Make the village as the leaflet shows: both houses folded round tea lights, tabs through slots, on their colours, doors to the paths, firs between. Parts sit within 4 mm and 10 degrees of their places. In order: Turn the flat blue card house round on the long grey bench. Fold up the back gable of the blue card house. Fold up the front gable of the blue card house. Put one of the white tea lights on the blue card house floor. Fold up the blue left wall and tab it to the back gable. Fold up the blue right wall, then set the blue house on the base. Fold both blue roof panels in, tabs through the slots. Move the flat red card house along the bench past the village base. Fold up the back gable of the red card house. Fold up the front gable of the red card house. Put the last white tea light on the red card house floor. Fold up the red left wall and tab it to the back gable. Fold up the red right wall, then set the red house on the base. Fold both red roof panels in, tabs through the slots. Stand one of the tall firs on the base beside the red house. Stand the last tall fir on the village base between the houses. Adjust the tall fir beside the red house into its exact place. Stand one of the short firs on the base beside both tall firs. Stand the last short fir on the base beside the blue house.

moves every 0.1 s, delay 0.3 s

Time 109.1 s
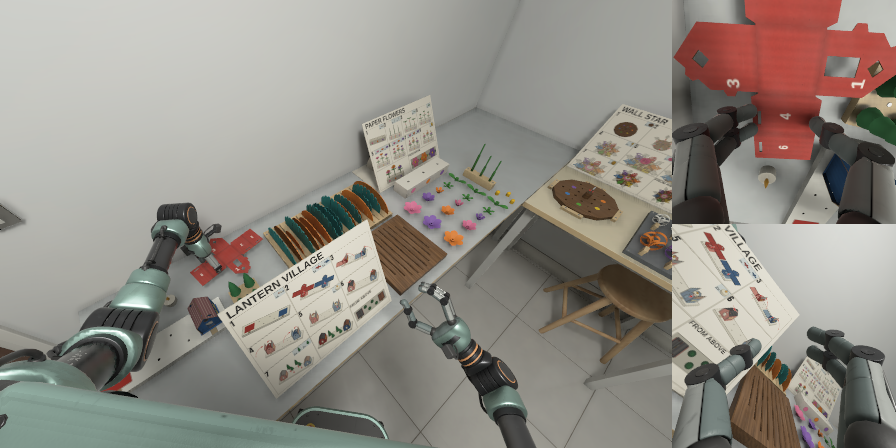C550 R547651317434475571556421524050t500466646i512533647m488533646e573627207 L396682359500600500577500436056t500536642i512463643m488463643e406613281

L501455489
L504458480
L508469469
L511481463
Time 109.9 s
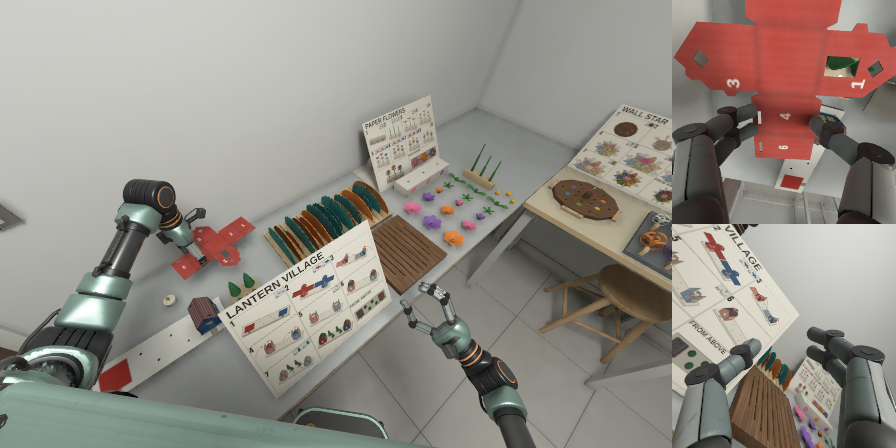C550 R547651317434475571556421524050t500466646i512533647m488533646e574627207 L399653346499600501577501436056t500536642i512463643m488463643e391609268

hold
L501499498
B498500500
B491501500
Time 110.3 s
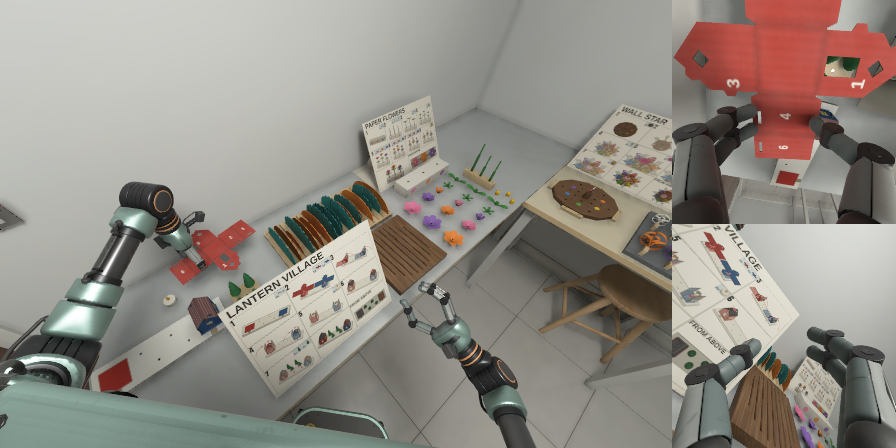C550 R547651317434475571556421524050t500466646i512533647m488533646e573627207 L399653346500600500577500436056t500536642i512463643m488463643e390609267

B481503500
B470504500
B460505500
B451507500
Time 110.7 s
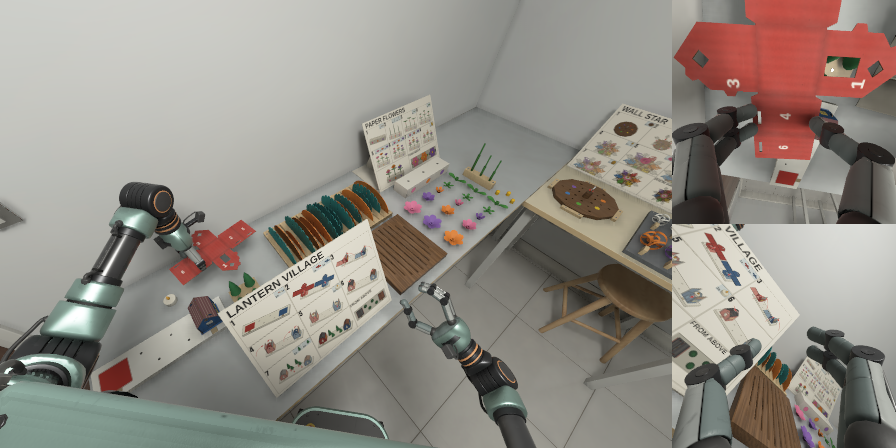C550 R547652316434475571556421524050t500466646i512533647m488533646e573627204 L399654345500600500577500436056t500536642i512463643m488463643e389609264

B444508500
B440509499
B434509499
B430510500
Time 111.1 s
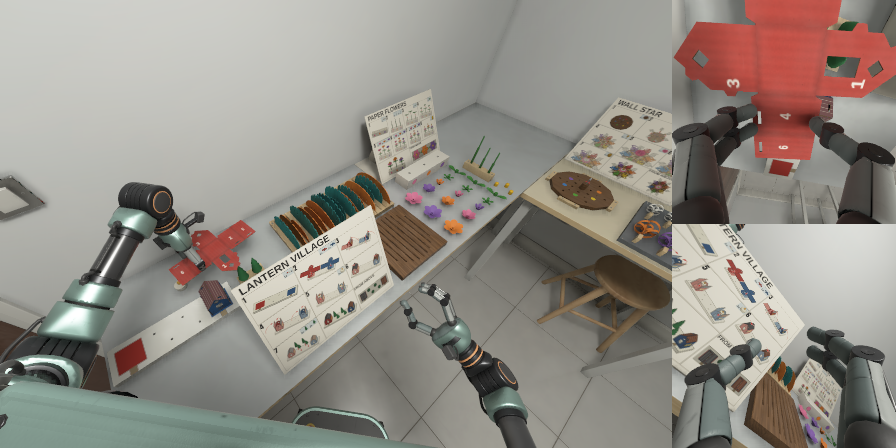C550 R547651316434475571556421524050t500466646i512533647m488533646e572627203 L399653345500600500577500436056t500536642i512463643m488463643e389609264

B429509500
B430510500
B432509500
B435509500
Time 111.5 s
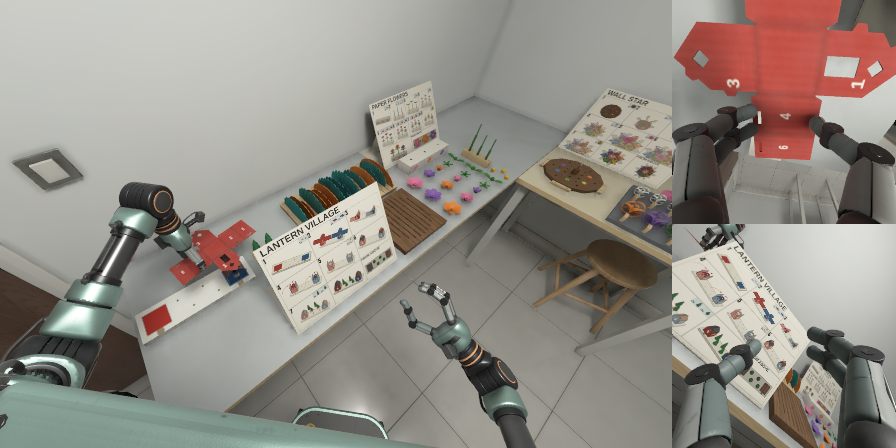C550 R547651317434475571556421524050t500466646i512533647m488533646e572627203 L399653345500600500577500436056t500536642i512463643m488463643e389609263

B442508500
B448507500
B456506500
B464505500
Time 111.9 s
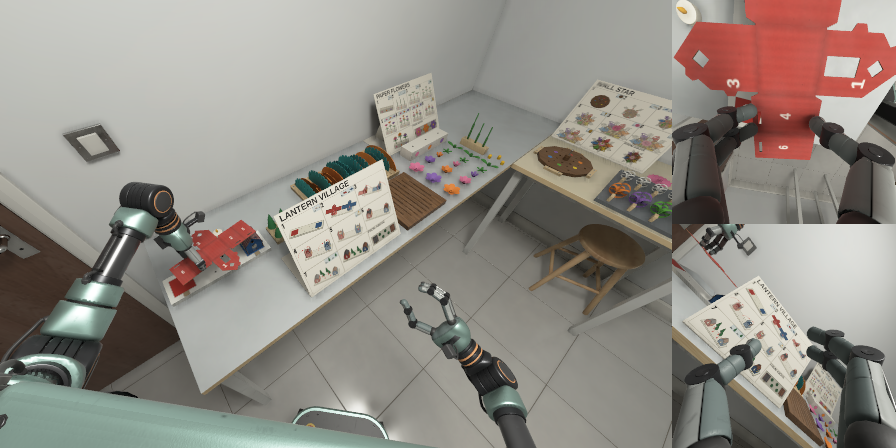C550 R547651318434475571556420524050t500466646i512533647m488533646e573628205 L399653346500600500577500436056t500536642i512463643m488463643e390609266

B475504500
B485502500
hold
hold
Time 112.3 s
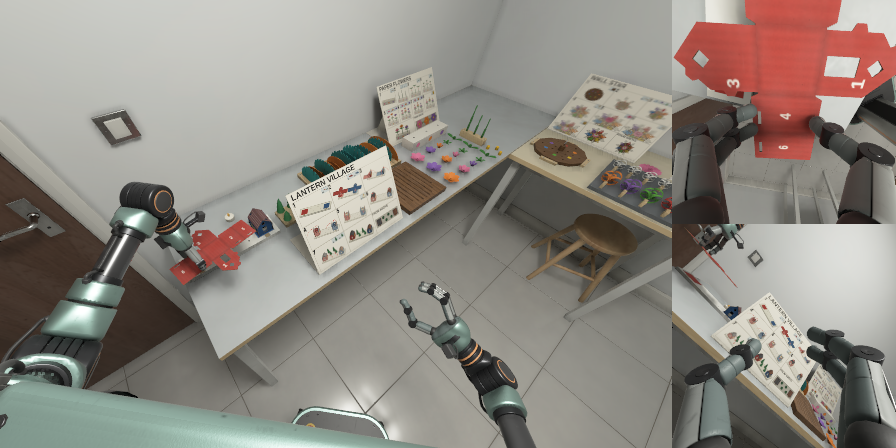C550 R547651318434475571556420524050t500466646i512533647m488533646e573628207 L399653346500600501577500436056t500536642i512463643m488463643e391609268

hold
hold
hold
hold
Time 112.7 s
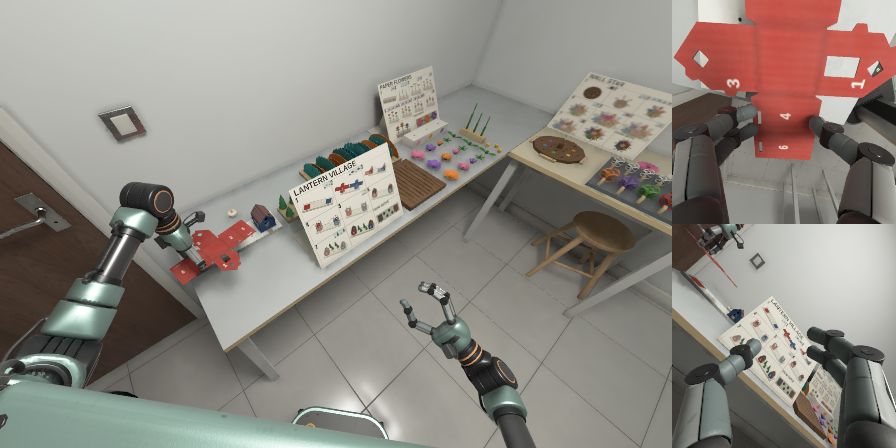C550 R547651317434475571556421524050t500466646i512533647m488533646e573627207 L399653346500600500577500436056t500536642i512463643m488463643e391609268

hold
hold
hold
hold
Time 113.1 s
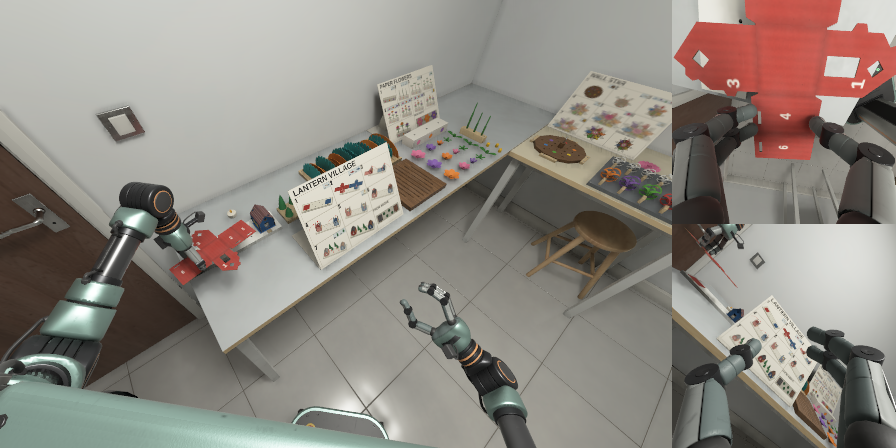C550 R547651317434475571556421524050t500466646i512533647m488533646e574627207 L399653346500600500577500436056t500536642i512463643m488463643e391609268

hold
L502498499 B499501500
B499502500
L503499500 B498503500
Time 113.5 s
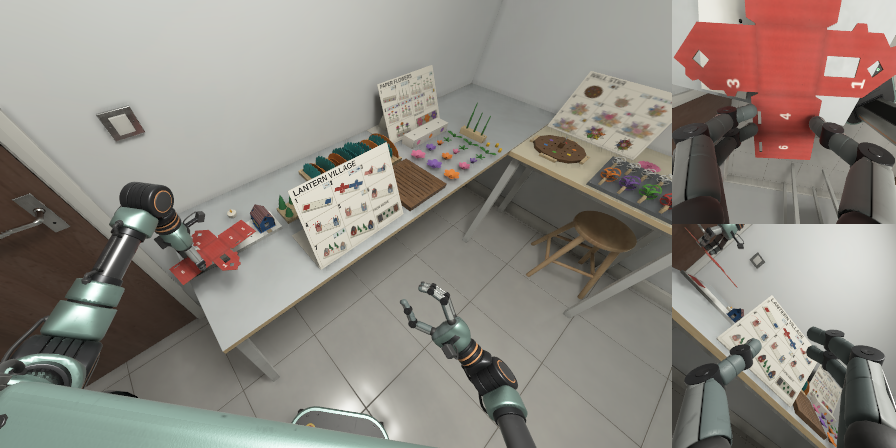C550 R547651317434475571556421524050t500466646i512533647m488533646e573627207 L399653346500600500577500436056t500536642i512463643m488463643e390609267

L504500501 B498503500
L505499501 B497504500
L505499501 B497504500
L505499502 B497505501
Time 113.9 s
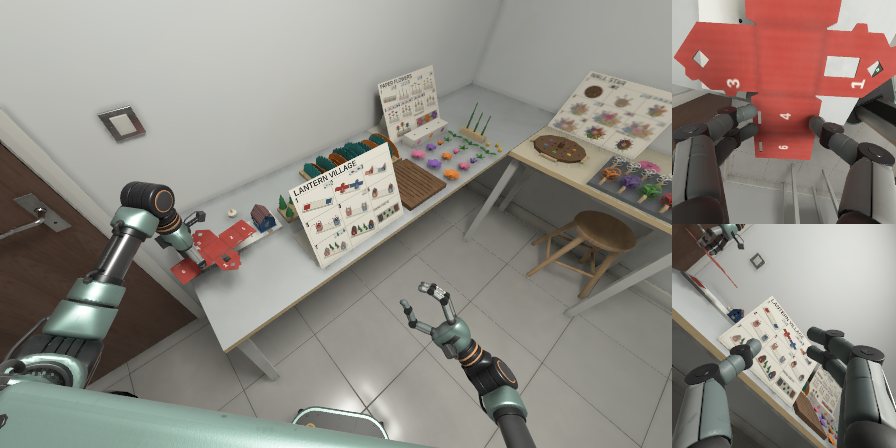C550 R547651317434475571556421524050t500466646i512533647m488533646e573627207 L400653346500600500577500436056t500536642i512463643m488463643e392610268

L506499502 B497505501
L507499502 B496506500
L508499503 B495507500
L508499503 B495508500
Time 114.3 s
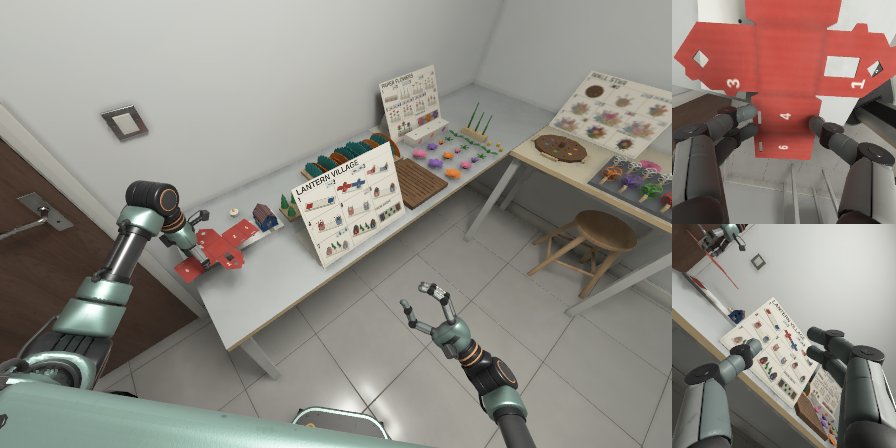C550 R547651317434475571556421524050t500466646i512533647m488533646e573627207 L402653347500600500577500436056t500536642i512463643m488463643e394611270

R500499498 L509499503 B495508500
L509499503 B494508500
L511499504 B494509501
L511498504 B494510501
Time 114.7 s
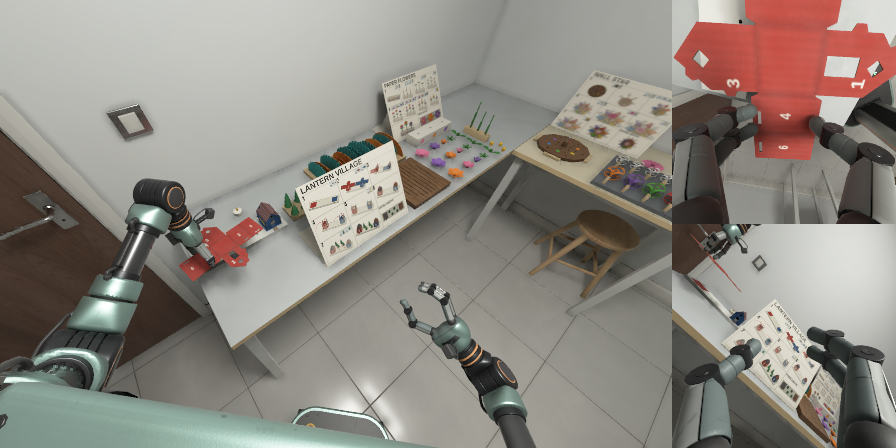C550 R547651317434475571556421524050t500466646i512533647m488533646e573627207 L405653349500600500577500436056t500536642i512463643m488463643e397613271

L511499505 B493510501
L511499505 B493510500
L513499505 B492511500
L513499505 B492512500
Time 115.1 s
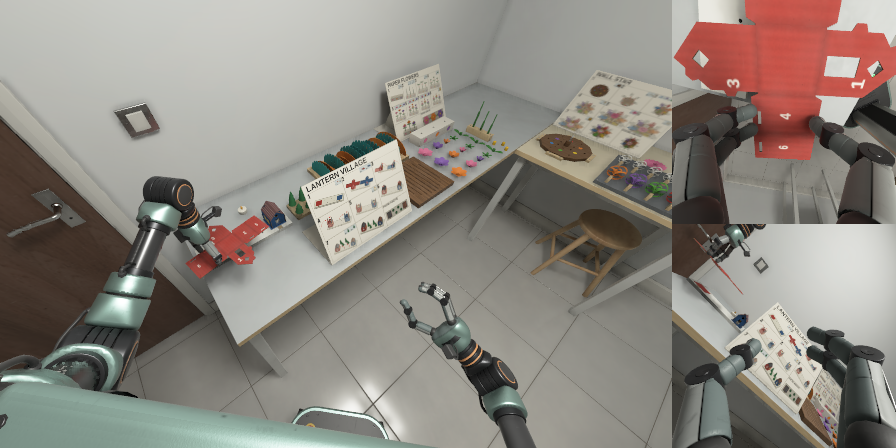C550 R547651317434475571556421524050t500466646i512533647m488533646e573627206 L409653351500600500577500436056t500536642i512463643m488463643e402615274

L514499506 B492512501
L513499505 B492512501
L514499506 B491513501
L514499506 B491513500
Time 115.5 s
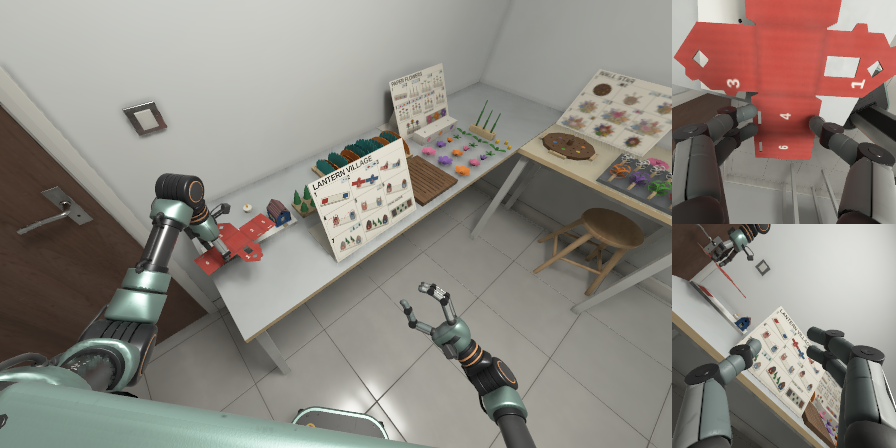C550 R547651317434475571556421524050t500466646i512533647m488533646e573627207 L414653353500600500577500436056t500536642i512463643m488463643e408616277

L515498506 B491513500
L515499507 B491514500
L516499507 B491514501
L516499507 B491514501
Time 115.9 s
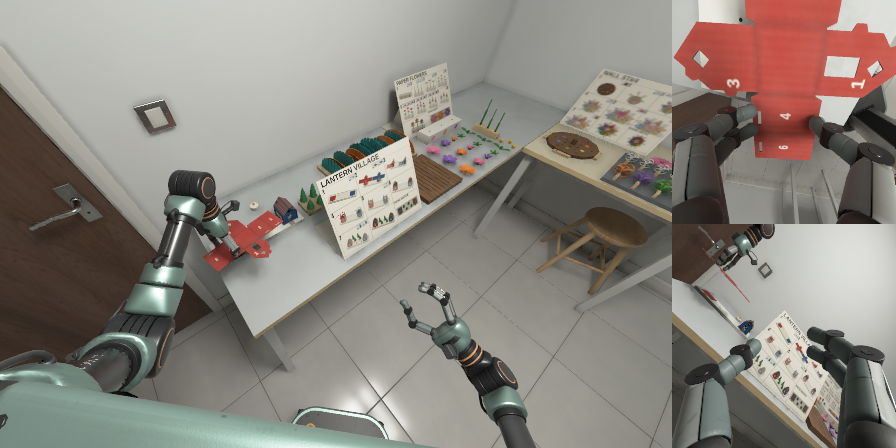C550 R547651317434475571556421524050t500466646i512533647m488533646e573627206 L420653356500600500577500436056t500536642i512463643m488463643e414617280

L516499507 B490514501
L516498507 B490515500
L516499506 B490515501
L516499507 B490515501
